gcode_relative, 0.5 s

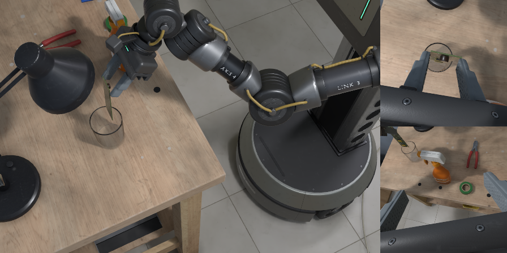R 458 -339 387, 71 28 -64, 37 -93 -1, 110. L 713 -21 230, 62 0 -78, 0 -100 0, 39. Camera 818 588 1154, -20 -42 -88, -90 44 0

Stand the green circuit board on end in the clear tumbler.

T2 G91 G1 X-5.3 Y0.6 Z-66.9 A-0.1 B0.5 C0.1 S31.9
